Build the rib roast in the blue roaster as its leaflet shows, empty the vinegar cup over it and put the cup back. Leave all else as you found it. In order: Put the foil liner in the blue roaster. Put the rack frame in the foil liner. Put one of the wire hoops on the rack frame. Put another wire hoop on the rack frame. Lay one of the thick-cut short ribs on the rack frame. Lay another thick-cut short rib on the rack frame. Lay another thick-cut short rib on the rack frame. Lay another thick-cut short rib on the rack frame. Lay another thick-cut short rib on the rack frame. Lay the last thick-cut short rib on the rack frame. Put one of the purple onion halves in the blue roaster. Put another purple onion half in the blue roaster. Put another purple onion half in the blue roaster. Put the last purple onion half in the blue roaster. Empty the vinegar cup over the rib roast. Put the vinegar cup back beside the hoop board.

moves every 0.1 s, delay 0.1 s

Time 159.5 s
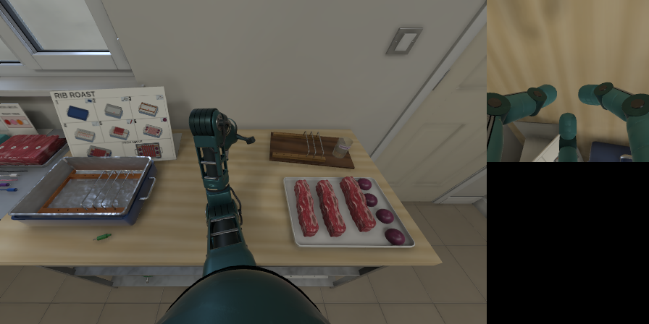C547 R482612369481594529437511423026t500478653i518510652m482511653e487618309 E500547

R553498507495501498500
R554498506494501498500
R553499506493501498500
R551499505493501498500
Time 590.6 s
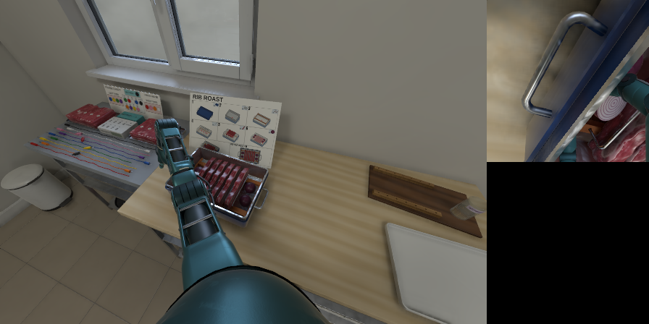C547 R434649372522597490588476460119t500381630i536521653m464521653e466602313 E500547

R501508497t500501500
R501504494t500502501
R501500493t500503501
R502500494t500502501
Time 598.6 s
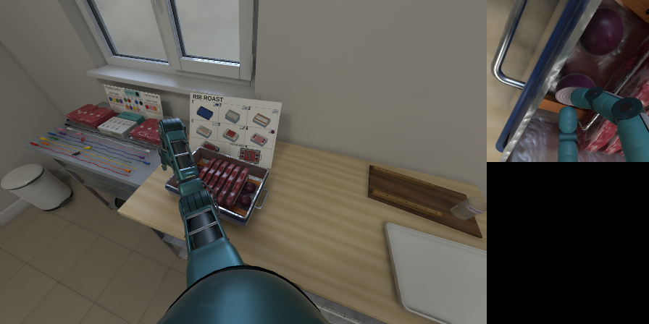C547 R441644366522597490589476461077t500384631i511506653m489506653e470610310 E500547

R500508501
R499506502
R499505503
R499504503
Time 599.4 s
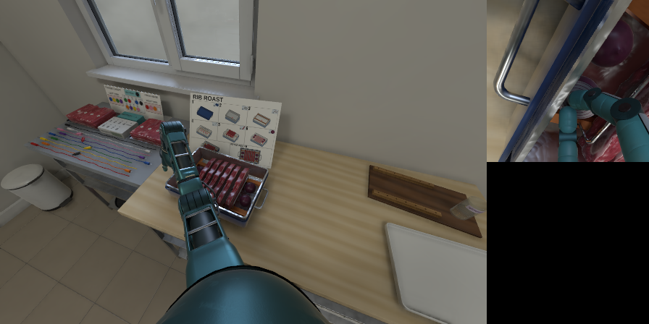C547 R440648368522597490589476460076t500384631i509505651m489506653e469609310 E500547

R499506505i509505505
R499506504i509505505
R499504502m498501501
R500501501m497502502
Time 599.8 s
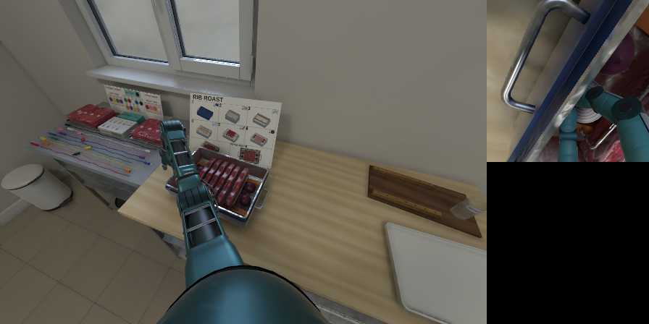C547 R438648370522597491589476460077t500384631i512507653m491505652e469607312 E500547

R501499500
R501496500i495497497m499501500
R501494500i491495494
R500493500500500500500
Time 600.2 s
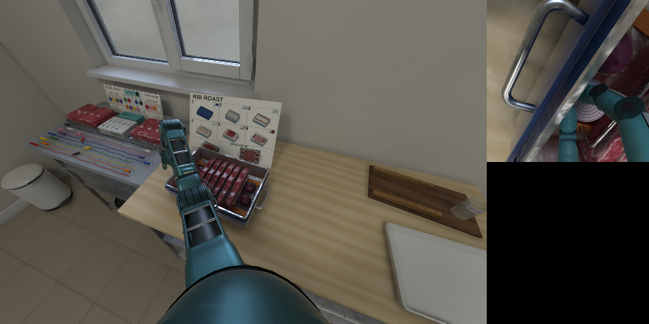C547 R439647370522597490589476461080t500384631i514508655m489506653e469606311 E500547

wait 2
R500500500
hold
Ri507504501m491505500
Ri509505500m492505499
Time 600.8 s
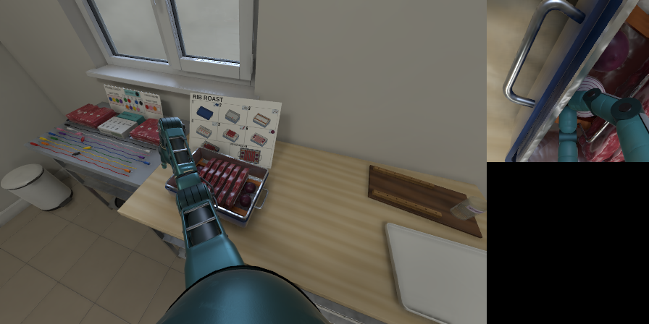C547 R439646370522597490589476461075t500384631i508504650m489506652e468605312 E500547

Ri510506500m492505499
Ri511506501m489506500
Ri513507502m488507501
Ri514508502m487507501
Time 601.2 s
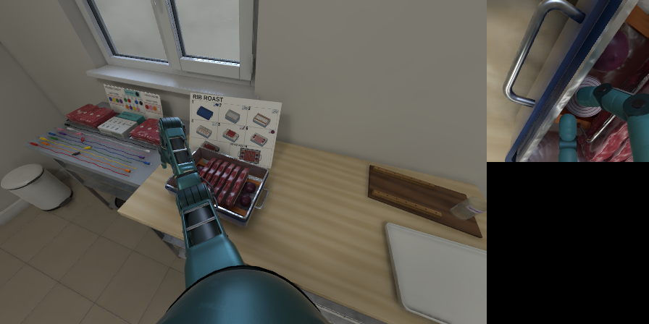C547 R439646370522597490589476461087t500384631i516509650m481511651e468605312 E500547

Ri514508501m487507500
Ri511506501m491505500
hold
hold
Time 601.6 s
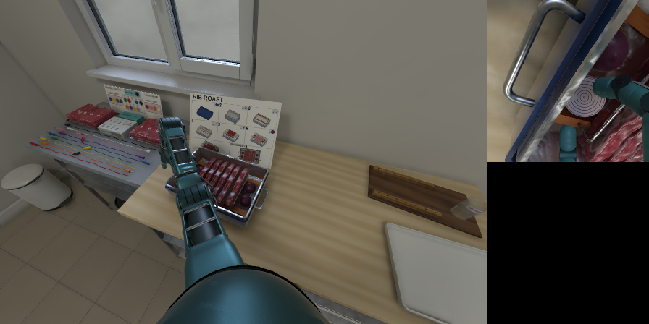C547 R439646370522597490589476461113t500384631i533519652m465520652e468605312 E500547

hold
R496500502499500500500
R493500504498500500500
R491500506498500501500
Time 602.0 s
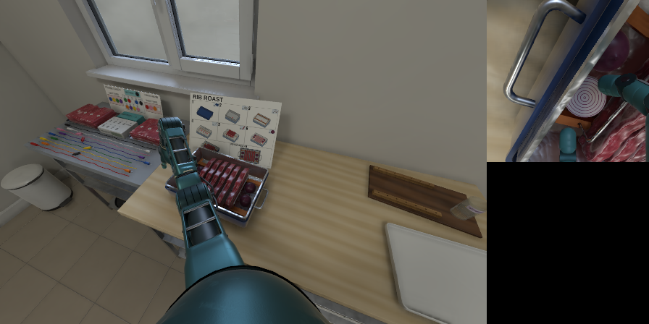C547 R438646370522597490589476461117t500384631i536521653m463521652e468604312 E500547

R492502505498501501500
R495505503
R498508501
R499510501
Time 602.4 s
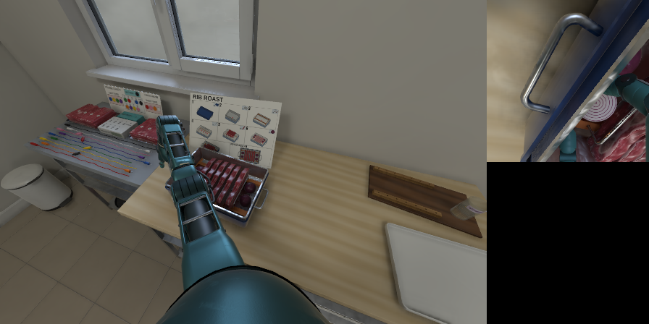C547 R435647372521597487589475461117t500384631i536521653m463521652e466599314 E500547

R500510501
R501508499
R503507498
R504504498
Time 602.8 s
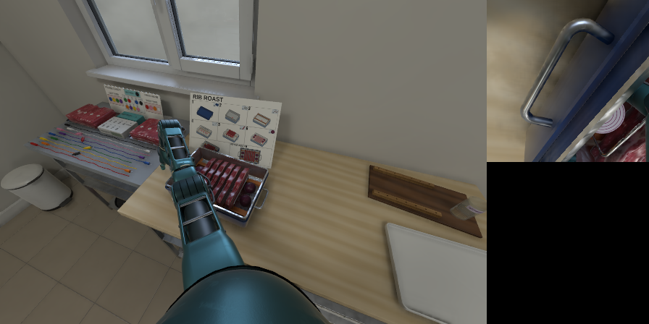C547 R435651372521597487589475461117t500384631i536521653m463521652e467600314 E500547

R505501497
R506500496
R506500496
R505500497
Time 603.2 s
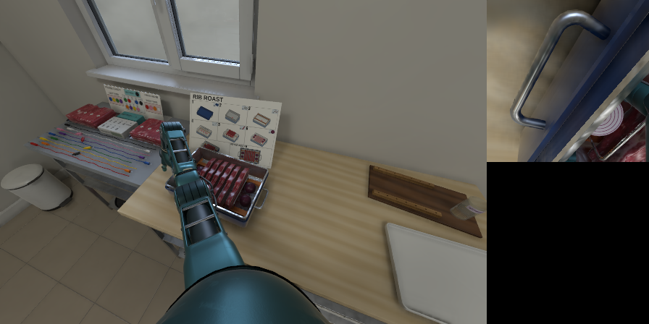C547 R437652371521597487589476461117t500384631i536521653m463521652e468603313 E500547

R505500497
R506500497
R506500497
hold
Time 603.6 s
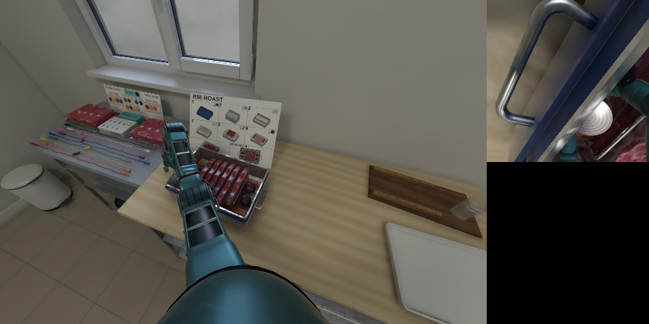C547 R439652370521597487589476461117t500384631i536521653m463521652e470606312 E500547

hold
hold
R500500499499496500500
R501500498499492501500
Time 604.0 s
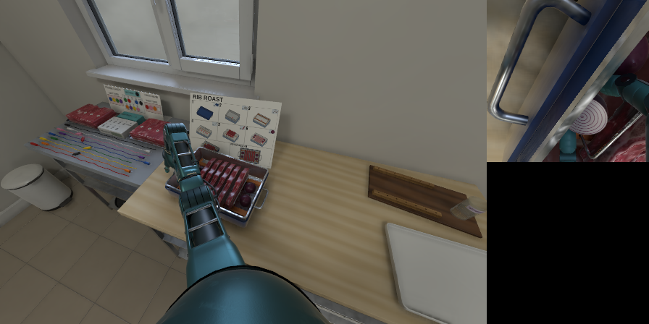C547 R440652369521597487589475461117t500384631i536521653m463521652e470607311 E500547

R501500498499491501500
R501500498499493500500
R500500499499496500500
R500500499
